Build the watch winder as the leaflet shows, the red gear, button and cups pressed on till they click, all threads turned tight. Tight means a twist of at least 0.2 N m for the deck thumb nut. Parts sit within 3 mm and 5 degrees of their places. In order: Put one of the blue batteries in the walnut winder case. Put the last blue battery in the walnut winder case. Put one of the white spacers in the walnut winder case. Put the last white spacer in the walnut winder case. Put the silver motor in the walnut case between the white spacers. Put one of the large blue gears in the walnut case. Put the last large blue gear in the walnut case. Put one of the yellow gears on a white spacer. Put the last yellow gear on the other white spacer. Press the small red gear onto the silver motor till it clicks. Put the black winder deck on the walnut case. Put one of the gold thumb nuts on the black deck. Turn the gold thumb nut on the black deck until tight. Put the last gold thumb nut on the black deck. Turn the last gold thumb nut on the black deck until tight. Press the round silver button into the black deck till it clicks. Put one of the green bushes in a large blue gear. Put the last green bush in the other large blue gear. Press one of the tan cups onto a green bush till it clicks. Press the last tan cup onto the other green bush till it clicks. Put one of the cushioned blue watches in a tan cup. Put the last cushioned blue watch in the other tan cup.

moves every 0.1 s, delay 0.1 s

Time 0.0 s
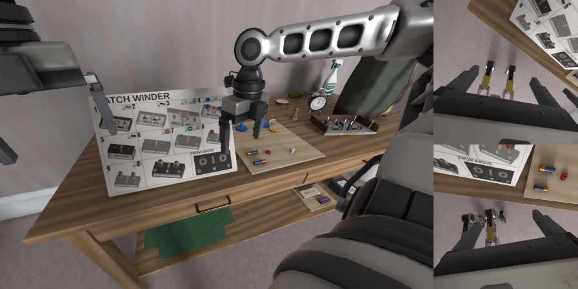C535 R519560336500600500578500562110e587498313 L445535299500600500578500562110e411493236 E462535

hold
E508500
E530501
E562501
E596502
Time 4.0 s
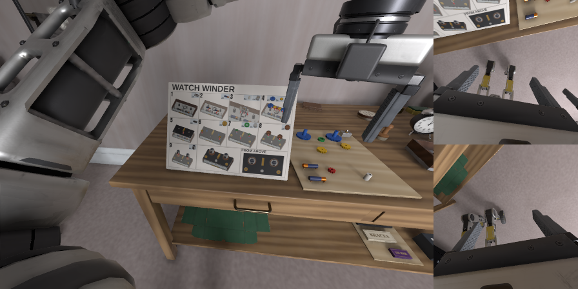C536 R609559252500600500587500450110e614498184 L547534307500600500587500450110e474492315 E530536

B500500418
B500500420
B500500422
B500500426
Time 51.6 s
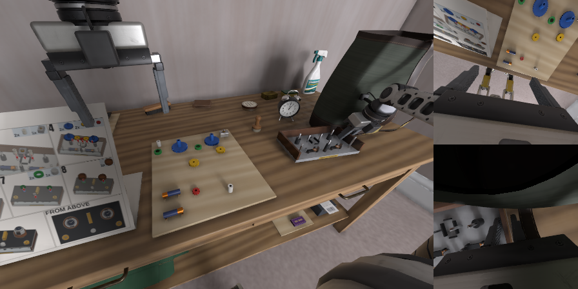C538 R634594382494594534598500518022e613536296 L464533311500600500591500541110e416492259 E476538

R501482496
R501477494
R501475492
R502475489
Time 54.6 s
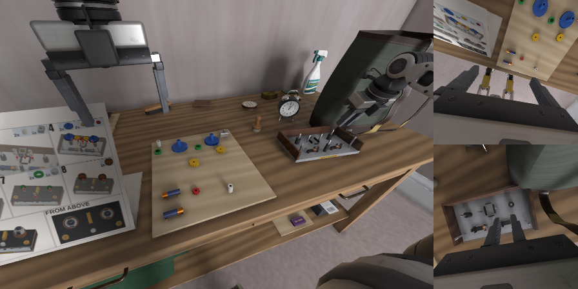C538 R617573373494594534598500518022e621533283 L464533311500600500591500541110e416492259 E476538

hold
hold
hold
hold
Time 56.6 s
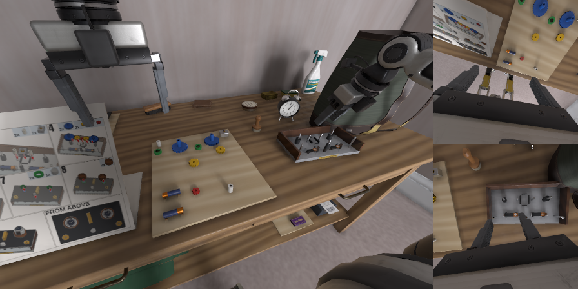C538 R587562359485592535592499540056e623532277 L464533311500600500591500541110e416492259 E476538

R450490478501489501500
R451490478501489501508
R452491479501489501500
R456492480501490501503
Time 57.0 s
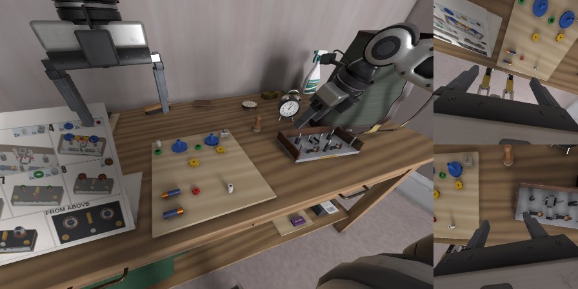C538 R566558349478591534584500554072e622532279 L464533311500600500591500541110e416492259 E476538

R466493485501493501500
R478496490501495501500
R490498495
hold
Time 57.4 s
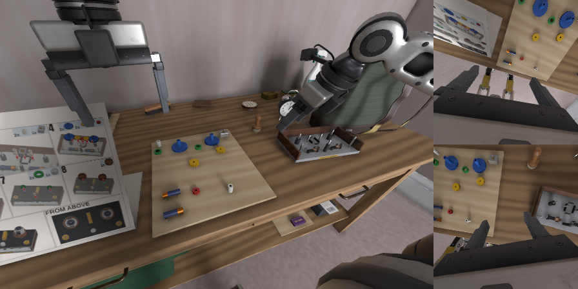C538 R551555343474591533578499563075e620532285 L464533311500600500591500541110e416492259 E476538

hold
hold
B500500499
B500500495
B500500489
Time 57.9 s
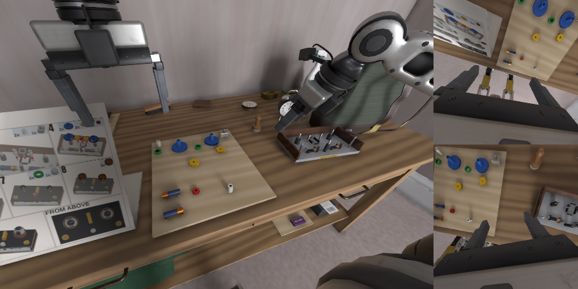C538 R550555342473591533577500563075e620532285 L464533311500600500591500541110e416492259 E476538

B500500482
B500500476
L501500500 B500500471
B500500466
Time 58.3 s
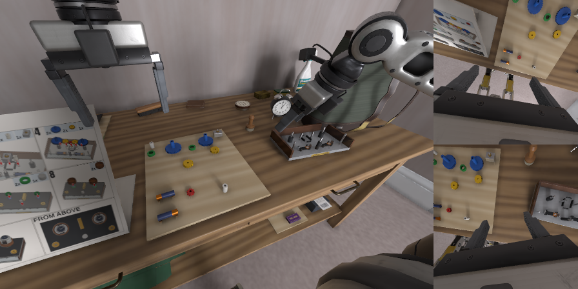C538 R550555342473591533577500563075e620532285 L464533311500600500591500541110e416492259 E476538

B500500460
R501500500 B500500455
B500500450
B500500445
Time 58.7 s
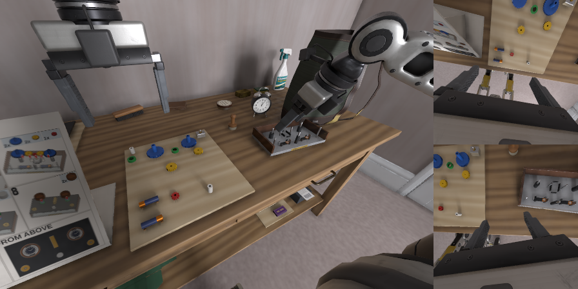C539 R550555342473591533577500563075e620532285 L464533311500600500591500541110e416492259 E476538

B500500440
B500500436
L501500500 B500500433
B500500429
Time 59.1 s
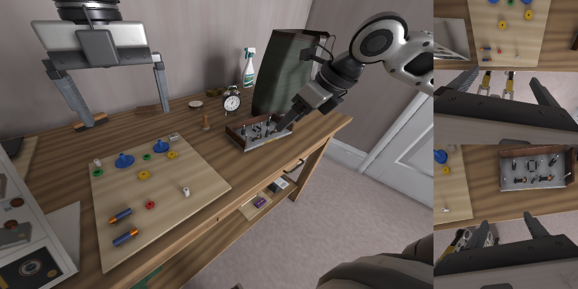C539 R551555342473591533577500563075e620532285 L464533311500600500591500541110e416491259 E476538

B500500425
R501500499 B500500422
B500500420
R500500500 B500500419
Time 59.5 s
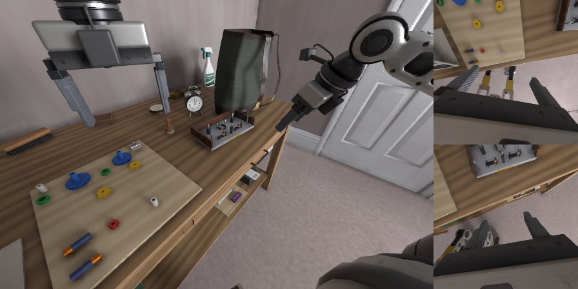C539 R551555342473591533577500563075e620532285 L465533311500600500591500541110e416491259 E476538

B500500417
B500500415
B500500414
B500500413
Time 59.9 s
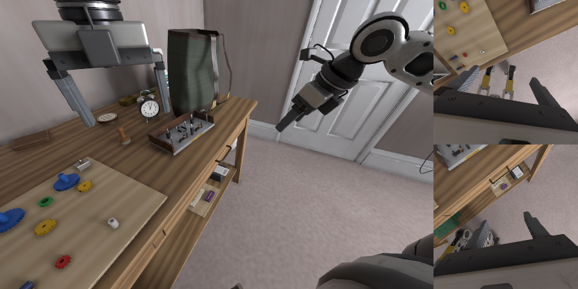C539 R551555342473591533577500563075e620532285 L465533311500600500591500541110e416491259 E476538

B500500413
B500500414
B500500415
B500500416
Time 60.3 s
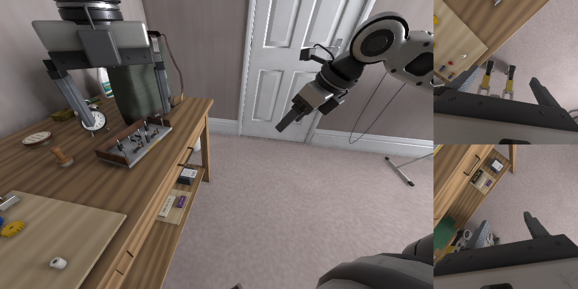C539 R551555342473591533577500563075e620532285 L465533311500600500591500541110e416491259 E476538

B500500418
B500500420
B500500422
B500500424
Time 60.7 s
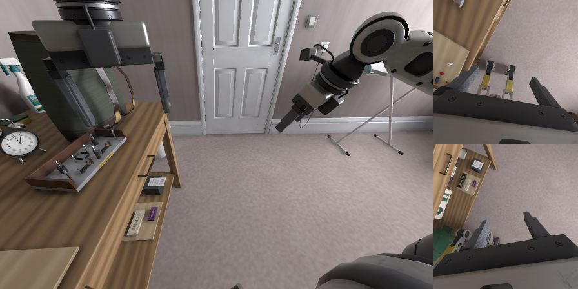C539 R551555342473591533577500563075e620532285 L465533311500600500591500541110e416491259 E476538

B500500427
B500500431
B500500435
B500500440
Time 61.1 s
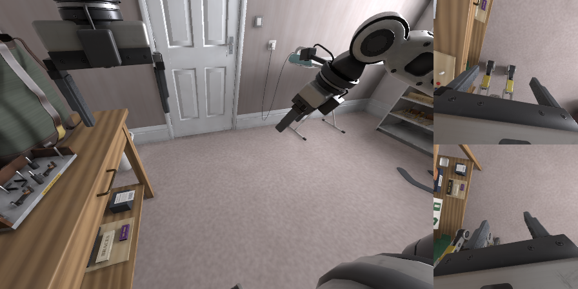C539 R551555342473591533577500563075e620532285 L465533311500600500591500541110e416491259 E476538

B500500444
B500500448
B500500453
R499500500 L499500500 B500500458
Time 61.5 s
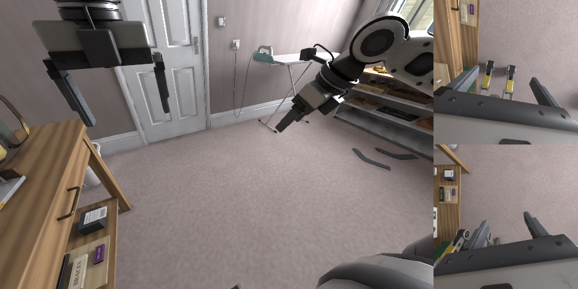C539 R551555342473591533577500563075e620532285 L465533311500600500591500541110e416491259 E476538

B500500464
B500500470
B500500475
B500500481
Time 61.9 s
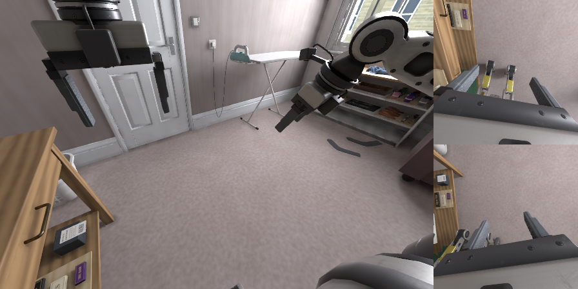C539 R550555342473591533577500563075e620532285 L464533311500600500591500541110e416492259 E476538

B500500487
R499500501 L499500500 B500500493
B502500497
B509500500
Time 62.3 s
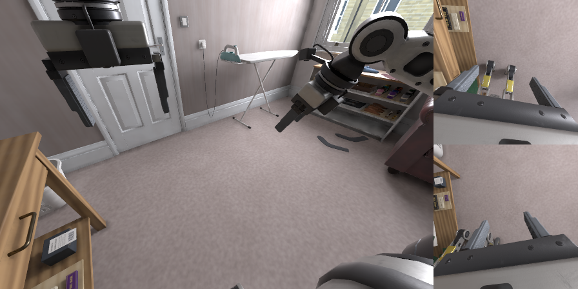C538 R550555342473591533577500563075e620532285 L464533311500600500591500541110e416492259 E476538

B520500502
B532500503
R499501501 B542500504
B551500504
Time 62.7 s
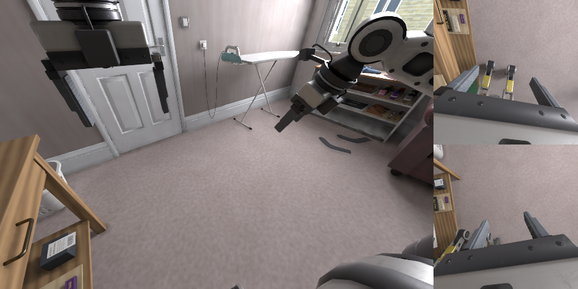C538 R550555342473590533577500563075e619532286 L464533311500600500591500541110e416492259 E476538

B558500504
B563500505
B566501506
B567501506
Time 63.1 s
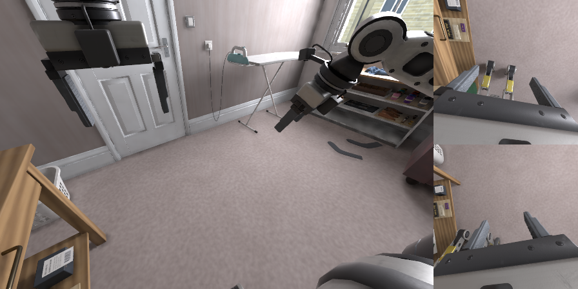C538 R550555342473591533577500563075e619532285 L464533311500600500591500541110e416492259 E476538

B566500505
B563500505
B558500505
B551500504
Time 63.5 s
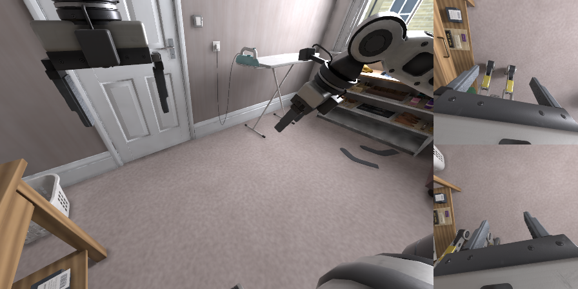C539 R550555342473591533577500563075e619532285 L464533311500600500591500541110e416492259 E476538

B543500503
B533500503
B523500502
B511500501
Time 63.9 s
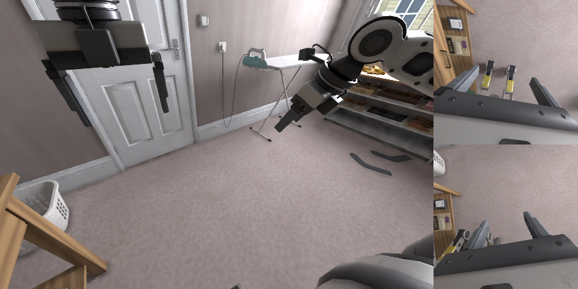C539 R550555342473591533577500563075e620532285 L464533311500600500591500541110e416492259 E476538

B503500502
B500500507
B501500514
B503501521
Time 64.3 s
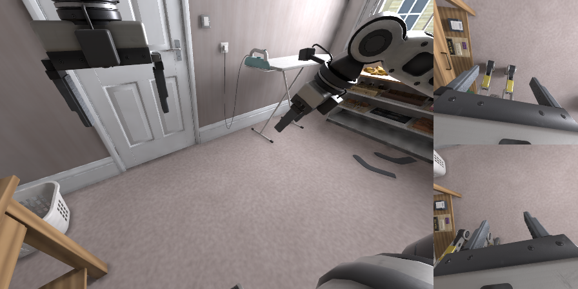C538 R550555342473591533577500563075e619532285 L464533311500600500591500541110e416492259 E476538

B504501528
R499500500 B504500534
B505500540
B506500546
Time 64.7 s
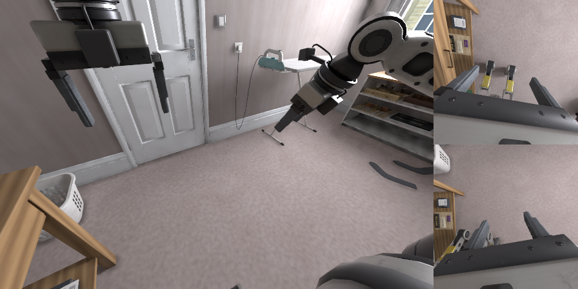C538 R550555342473591533577500563075e620532285 L464533311500600500591500541110e416492259 E476538

L499500500 B506500553
B506500558
R500500500 L499500499 B507500563
B508501567
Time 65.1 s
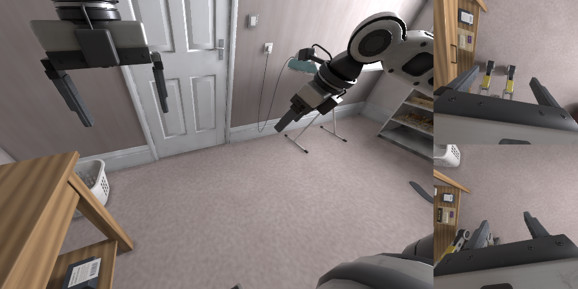C538 R550555342473591533577500563075e619532285 L464533311500600500591500541110e416492259 E476538

R499500501 B508501571
B509501575
B509500578
B509500581
